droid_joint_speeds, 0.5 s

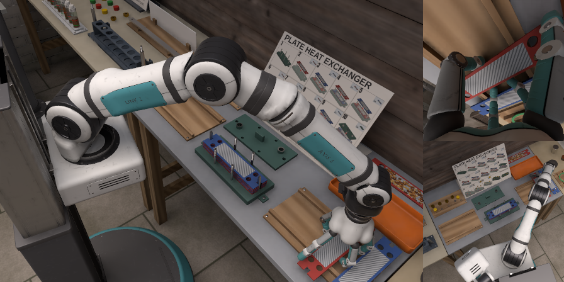R joints 40 56 72 0 52 39, 566 -419 28, 0 0 -100, 19 -98 0, 59, tips 0 -39 147, 105 -34 136, 21 30 147, -21 30 146, -106 -35 135. Torso joints 667. Base. Camera 50 -701 886, 31 63 -71, 90 -43 2

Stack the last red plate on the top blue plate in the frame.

[-0.03, -0.28, 0.19, 0.01, 0.08, -0.13, 0.72, 0.000, 0.000, 0.000, -0.012, 0.005, 0.008, 0.000, 0.000, 0.000, 0.000, 0.000, 0.000, 0.006, 0.002, 0.002, 0.000, 0.000, 0.000, 0.000]
